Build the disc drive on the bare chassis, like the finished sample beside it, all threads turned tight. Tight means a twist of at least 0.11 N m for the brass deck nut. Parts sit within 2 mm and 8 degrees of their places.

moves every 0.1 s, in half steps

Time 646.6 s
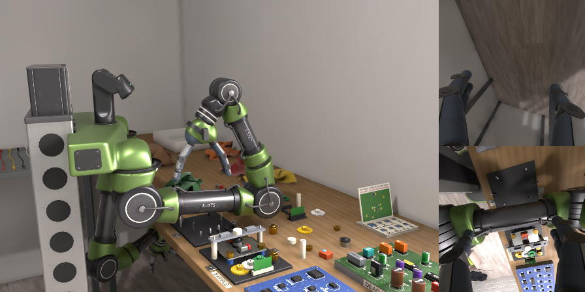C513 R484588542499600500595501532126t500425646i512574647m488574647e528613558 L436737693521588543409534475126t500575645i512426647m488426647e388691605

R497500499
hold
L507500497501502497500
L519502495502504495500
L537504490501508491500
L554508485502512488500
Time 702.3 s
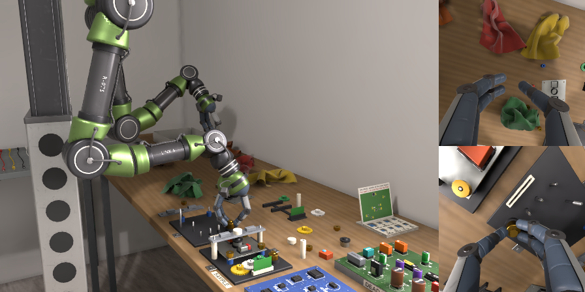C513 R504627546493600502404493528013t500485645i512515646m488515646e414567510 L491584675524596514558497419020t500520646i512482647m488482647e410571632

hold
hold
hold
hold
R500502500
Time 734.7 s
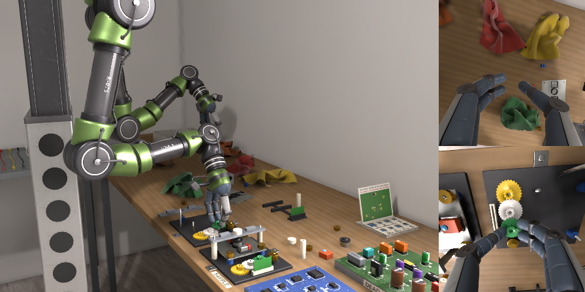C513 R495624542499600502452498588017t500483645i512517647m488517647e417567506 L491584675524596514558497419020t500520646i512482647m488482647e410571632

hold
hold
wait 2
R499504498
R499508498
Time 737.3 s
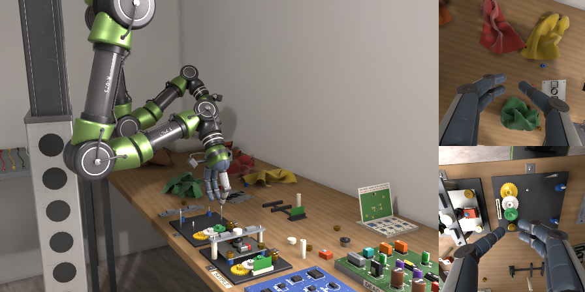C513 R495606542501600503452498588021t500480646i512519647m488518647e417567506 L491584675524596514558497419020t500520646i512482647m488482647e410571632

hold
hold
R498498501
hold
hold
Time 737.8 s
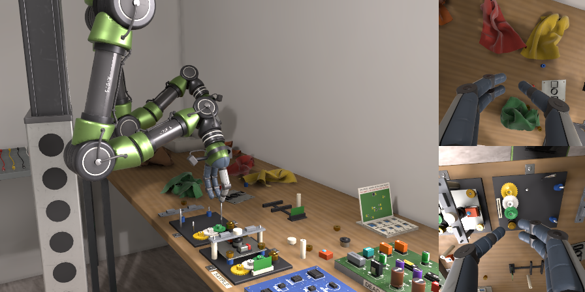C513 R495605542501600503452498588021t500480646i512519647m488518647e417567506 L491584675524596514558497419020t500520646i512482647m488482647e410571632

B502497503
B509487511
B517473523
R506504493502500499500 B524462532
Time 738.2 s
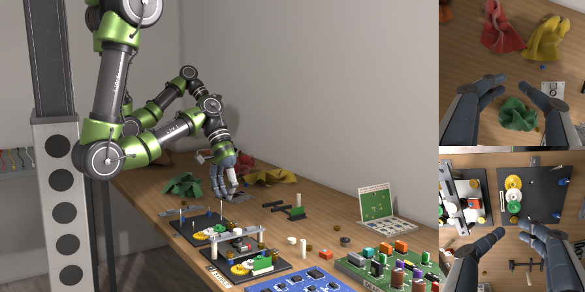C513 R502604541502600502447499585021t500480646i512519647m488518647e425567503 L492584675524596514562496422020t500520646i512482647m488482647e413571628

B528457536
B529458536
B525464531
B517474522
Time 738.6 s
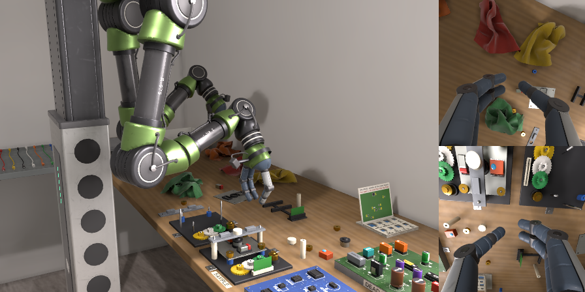C513 R524606537501600504439497579021t500480646i512519647m488518647e449567492 L501584669521596517570498428020t500520646i512482647m488482647e424571616

B507488511
hold
hold
hold
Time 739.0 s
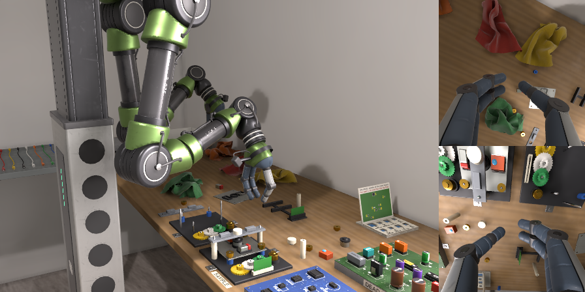C513 R523605539502600503438498579021t500480646i512519647m488518647e453567490 L498584670522596517570497429020t500520646i512482647m488482647e426571613

hold
hold
hold
hold
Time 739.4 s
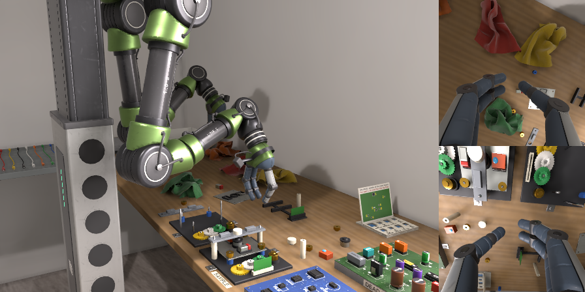C513 R525605538501600504438498579021t500480646i512519647m488518647e453567491 L500584669522596517570497429020t500520646i512482647m488482647e426571614

hold
hold
hold
hold
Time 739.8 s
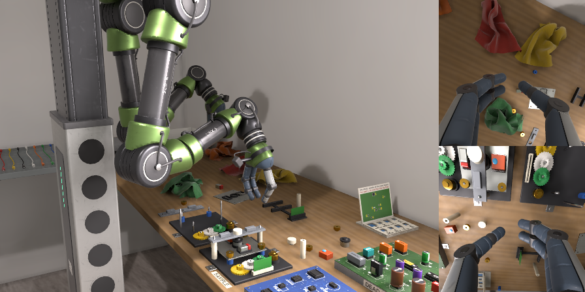C513 R524605539502600504438498579021t500480646i512519647m488518647e453567491 L499584670522596517570497429020t500520646i512482647m488482647e426571614

hold
hold
R497506499e500508500 L497506499e500508500
R497522499e500522500 L497522499e500522500
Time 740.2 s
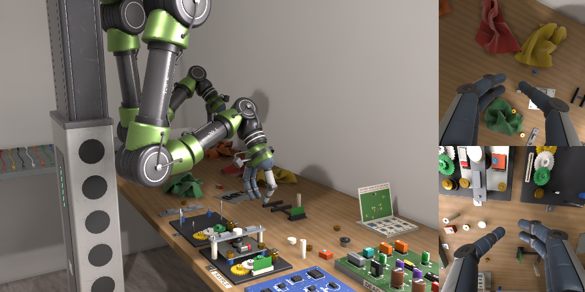C513 R524606538501600504438498579021t500480646i512519647m488518647e453567491 L499585669522596517570497429020t500520646i512482647m488482647e426571614

R497540499e500538500 L497540499e499538498
R499556498e499548498 L497554499e497548497
R499560498e499552498 L499560498e497554497
R499556498e500554500 L499556498e499554498
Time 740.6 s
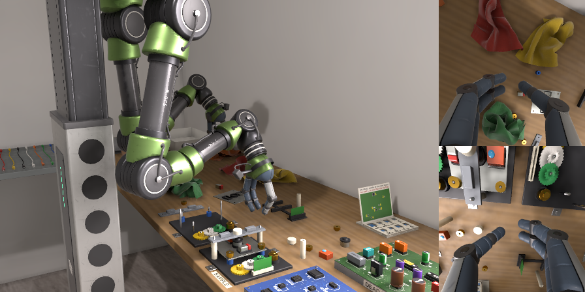C513 R524615538501600503438498579021t500480646i512519647m488518647e453574490 L499594669522596517570497429020t500520646i512482647m488482647e425578613

R497542499e503554501 L499542498e503552503
hold
hold
hold
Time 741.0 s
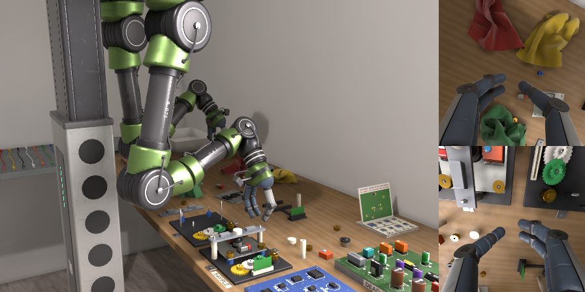C513 R524619538502600504438498579021t500480646i512519647m488518647e453581490 L499598669522596517570497429020t500520646i512482647m488482647e426585614

L497500499
R499500498
hold
Rt500499500i500501500m500502500
R500476500t500498500i500502500m500503500
R500446500
R529434512498496501500
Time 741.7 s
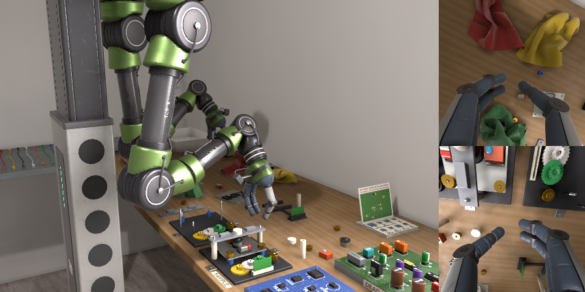C513 R524615538502600504438498579025t500478646i512520647m488521647e454581491 L499598669522596517570497429020t500520646i512482647m488482647e426585614

R567444529497490499500
R606462546496486500500
R630478556493484498500
R641488563493482498500
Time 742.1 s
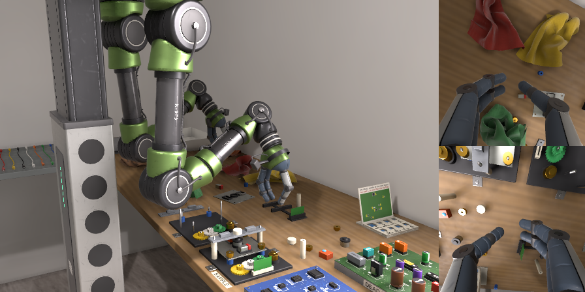C513 R539608545501600501433500575025t500478646i512521647m488521647e466585505 L499598669522596517570497429020t500520646i512482647m488482647e426585614

R645492563493482498500
R645494563493480498500
R645496563494480496500
R643496562494480496500
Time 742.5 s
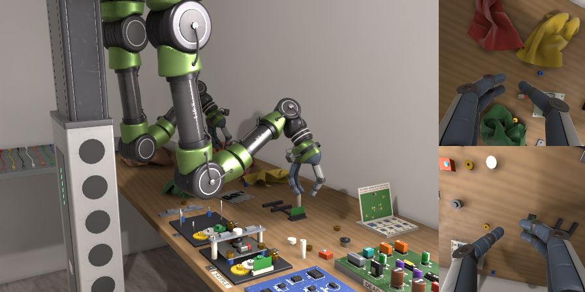C513 R563607556501600497426503567026t500478646i512521647m488521647e485584520 L499598669522596517570497429020t500520646i512482647m488482647e426585614

R638498560494482496500
R632498557494484496500
R625498556496484495500
R619498552496484495500
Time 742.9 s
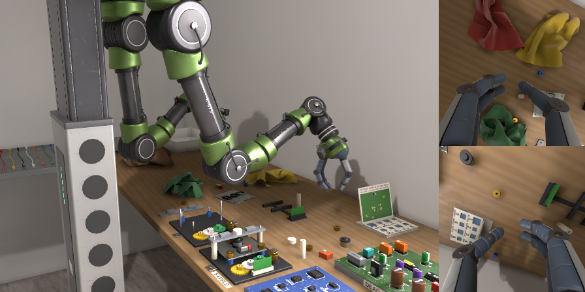C513 R585607566503600494420506559026t500478646i512521647m488521647e502578532 L499598670522596517570497429020t500520646i512482647m488482647e426585614

R612500550497484497500
R606502546497486497500
R599502545497486497500
R592504543499488496500
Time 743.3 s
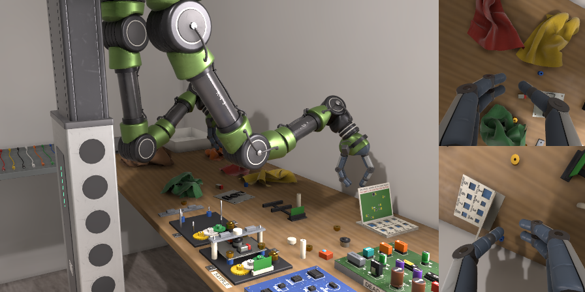C513 R604607574504600491415508552026t500478646i512521647m488521647e516570540 L499598669522596517570497429020t500520646i512482647m488482647e426585613

R586506539499488496500
R579508536499490496500
R573510531499490496500
R557530525499492496500
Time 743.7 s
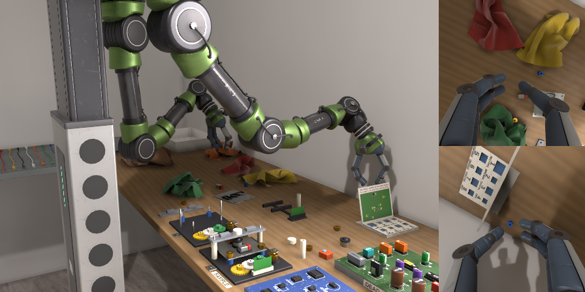C513 R618609581506599490412510546026t500478646i512521647m488521647e527561547 L499598669522596517570497429020t500520646i512482647m488482647e426585613

R539554517
R519564510499496498500
R508556503
R500536500
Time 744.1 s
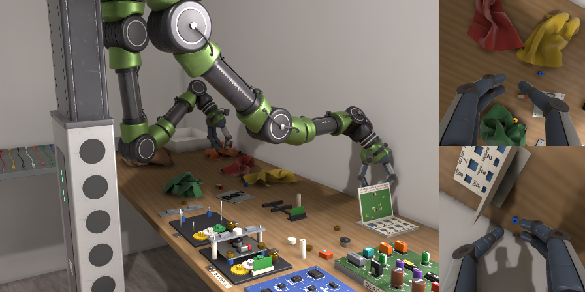C513 R623618583507599489411511544026t500478646i512521647m488521647e531555549 L499598669522596517570497429020t500520646i512482647m488482647e426585613

R497520499
hold
hold
R499500498
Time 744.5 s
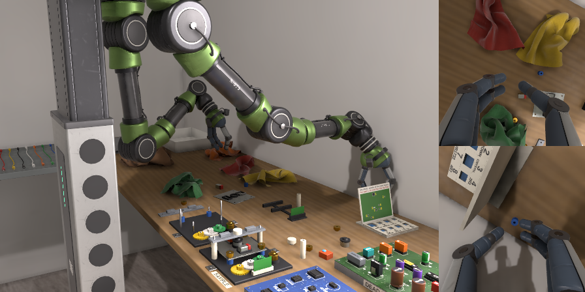C513 R623620583508599490411511543026t500478646i512521647m488521647e531555549 L499598669522596517570497429020t500520646i512482647m488482647e426585613

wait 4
R497498499
hold
R497496497
hold
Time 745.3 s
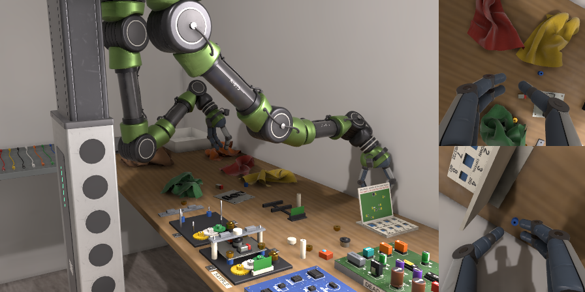C513 R623620583508599490411511543026t500478646i512521647m488521647e531555549 L499598669522596517570497429020t500520646i512482647m488482647e426585613

hold
hold
R497518499
R497534499
R498546501
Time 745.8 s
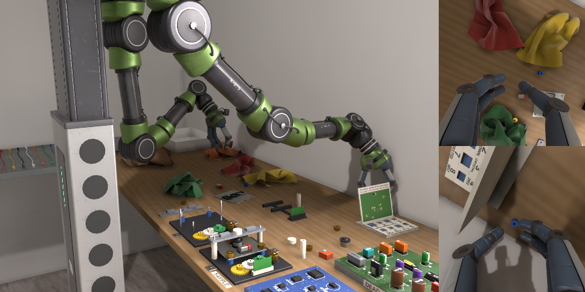C513 R623623583507599489411511544026t500478646i512521647m488521647e531555550 L499598669522596517570497429020t500520646i512482647m488482647e426585613

R498544501
R498536501
R497526499t500505500i500495500m500495500
R497516497
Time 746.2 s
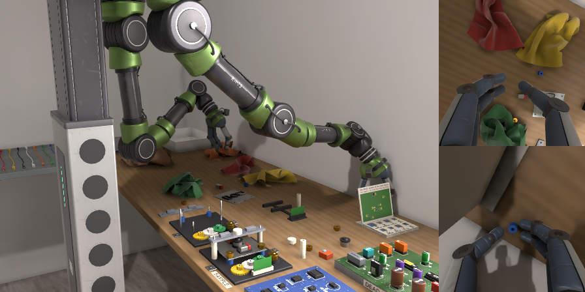C513 R623630583507599489411511543024t500479646i512520647m488520647e533552551 L499598670522596517570497429020t500520646i512482647m488482647e426585613

Rt500505500i500494500m500495500
Rt500505500i500494500m500494500
Rt500505500i500494500m500495500
Rt500505500i500494500m500494500
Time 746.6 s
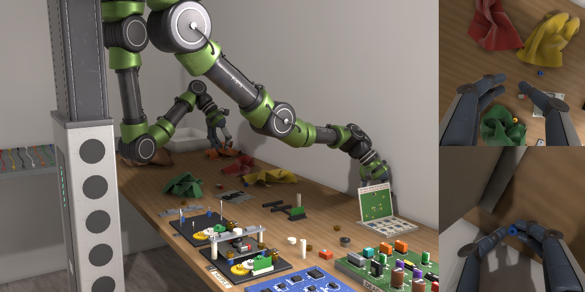C513 R623631583508599490411511544010t500485646i512513647m488514647e533552551 L499598669522596517570497429020t500520646i512482647m488482647e426585613

Rt500505500i500494500m500494500
Rt500501500i500497500m500494500
Rt500504498i500497498m500498498
Rt500505497i500497498m500498498
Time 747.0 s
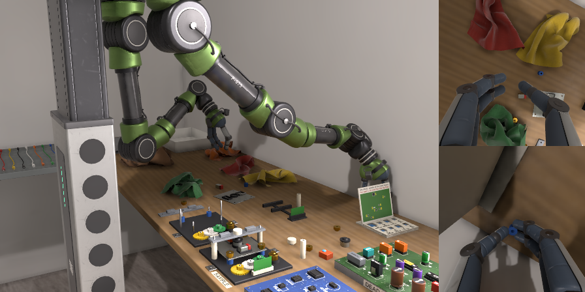C513 R623631583508599490411511543006t500487646i512510647m488510648e533552551 L499598669522596517570497429020t500520646i512482647m488482647e426585613

hold
hold
Rt500503499m500497499
hold
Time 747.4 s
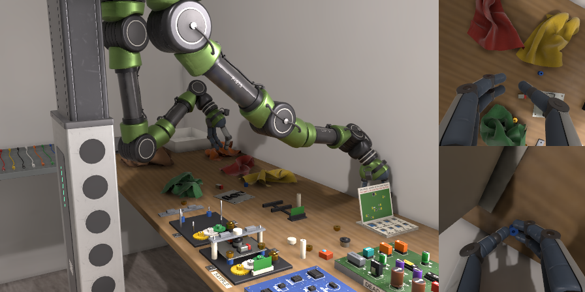C513 R623631583508599490411511543005t500488645i512510647m488512647e533552551 L499598669522596517570497429020t500520646i512482647m488482647e426585613

hold
R499484498
R499466498
R497446499501500497500
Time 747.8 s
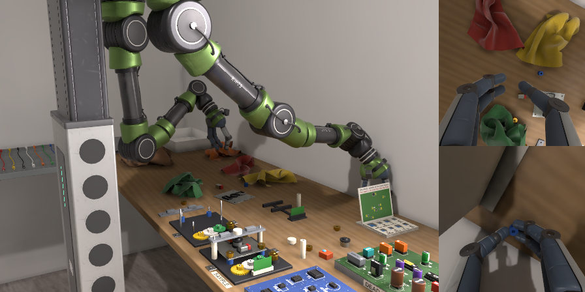C513 R623629583508599490411511543006t500488645i512510647m488512647e533553551 L499598669522596517570497429020t500520646i512482647m488482647e426585613

R495430498503502497500
R490420497504506494500
R483420494505510491500
R467436492507524486500
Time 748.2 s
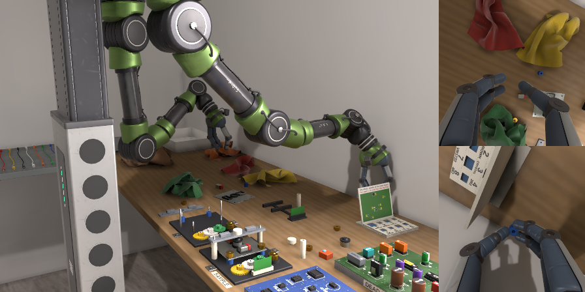C513 R622617583511599491412513546006t500488645i512510647m488512647e529558548 L499598669522596517570497429020t500520646i512482647m488482647e426585613

R447456486512538482500
R434472485519550477500
R426480482526558474500
R422486481532560472500
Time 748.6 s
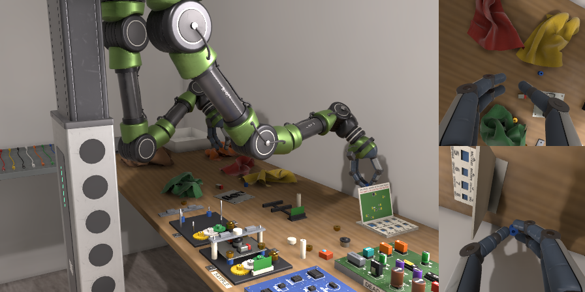C513 R613611581521598497428517568006t500488645i512510647m488512647e519567544 L499598670522596517570497429020t500520646i512482647m488482647e426585613

R418490478538562472500
R412494479543564472500
R408496478549566476500
R405498477556566478500
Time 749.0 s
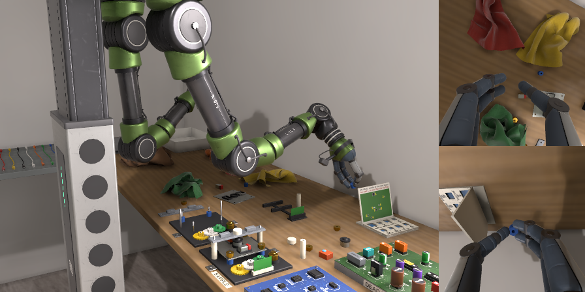C513 R600610578538592510460507591006t500488645i512510647m488512647e505576536 L499598669522596517570497429020t500520646i512482647m488482647e426585613

R402500476561566480500
R402500474567564484500
R400500475571562489500
R397500474574560497500
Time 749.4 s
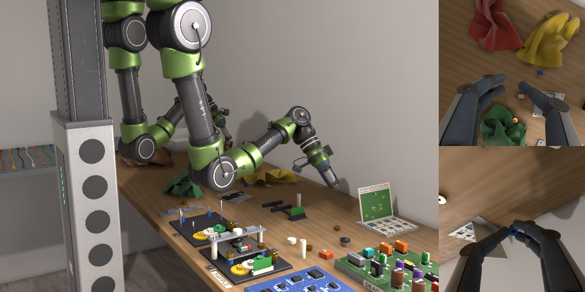C513 R584610575553581525494474596006t500488645i512510647m488512647e489583524 L499598669522596517570497429020t500520646i512482647m488482647e426585614

R395500475574558507500
R393500474573556521500
R391500474570556530500
R391500474569554537500
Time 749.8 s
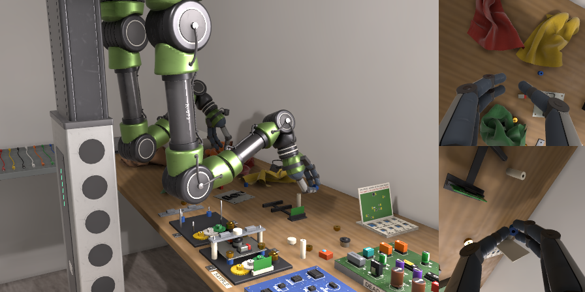C513 R567610571558572539527438574006t500488645i512510647m488512647e474585512 L499598669522596517570497429020t500520646i512482647m488482647e426585614

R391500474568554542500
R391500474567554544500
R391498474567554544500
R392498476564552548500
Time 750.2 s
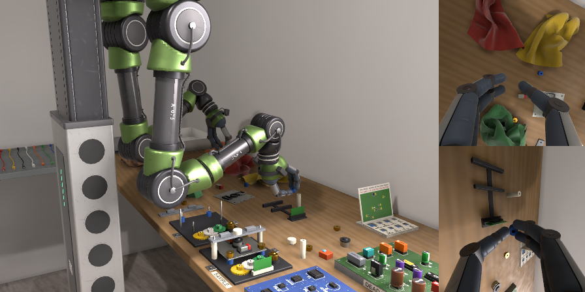C513 R549610567554569548561428534006t500488645i512510647m488512647e459584502 L499598669522596517570497429020t500520646i512482647m488482647e426585614

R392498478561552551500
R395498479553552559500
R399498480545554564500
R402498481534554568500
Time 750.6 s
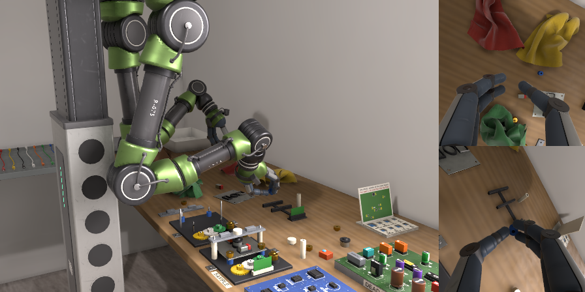C513 R531610563548569553585448491006t500488645i512510647m488512647e442579497 L499598669522596517570497429020t500520646i512482647m488482647e426585614

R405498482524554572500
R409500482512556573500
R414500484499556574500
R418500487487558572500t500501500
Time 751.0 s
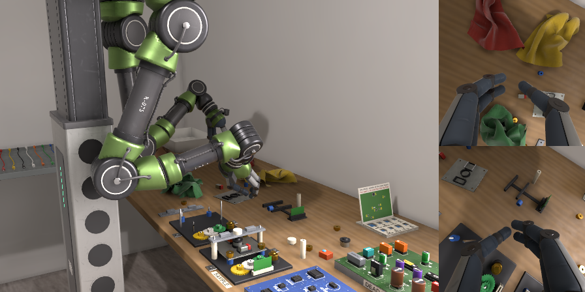C513 R516610560534582546590487458000t500491644i512507646m488509646e434575496 L499598669522596517570497429020t500520646i512482647m488482647e426585614

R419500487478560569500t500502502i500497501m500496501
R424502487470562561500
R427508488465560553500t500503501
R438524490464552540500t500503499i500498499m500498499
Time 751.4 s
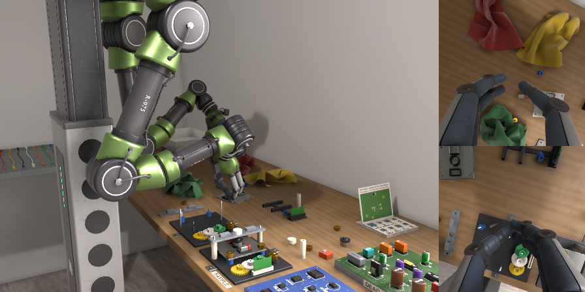C513 R503611557514596524571507430000t500493646i512505647m488506647e435574488 L499598669522596517570497429020t500520646i512482647m488482647e426585614

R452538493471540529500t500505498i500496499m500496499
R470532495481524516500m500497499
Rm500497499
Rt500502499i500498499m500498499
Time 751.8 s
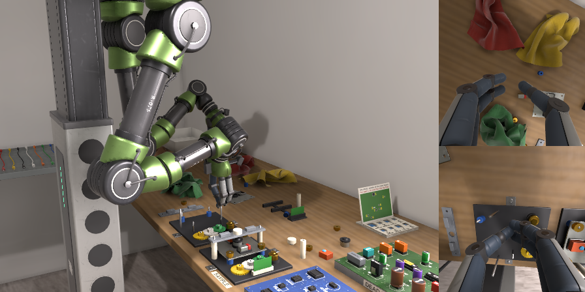C513 R497616556505600508557504418000t500495645i512504647m488504647e439573482 L499598669522596517570497429020t500520646i512482647m488482647e426585614

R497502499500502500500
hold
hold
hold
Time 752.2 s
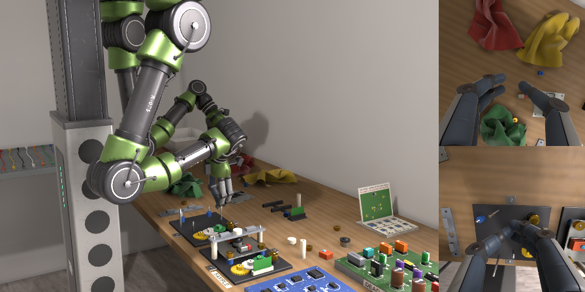C513 R497616556505600508556504417000t500494645i512504646m488504646e439573482 L499598669522596517570497429020t500520646i512482647m488482647e426585614

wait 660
R502498499
R516488502497502499500t500501499i500500499m500500499
R537478507t500496500i500505500m500505500
R571478517495504498500t500490500i500510500m500510500
R601482522492506497500t500489501i500511501m500511501
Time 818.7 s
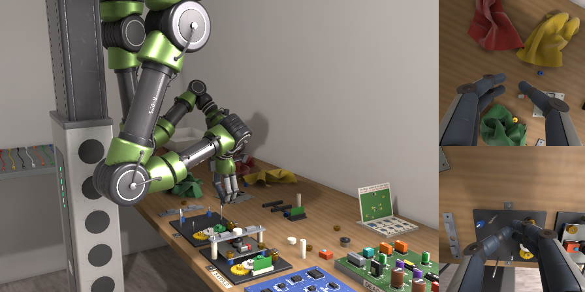C513 R502613557505600507555503417000t500491645i512508646m488508646e442576487 L499598669522596517570497429020t500520646i512482647m488482647e426585614

R623490529490508496500
R635494531489508494500
R642496532489508494500t500499500i500502500
R645496531489508494500
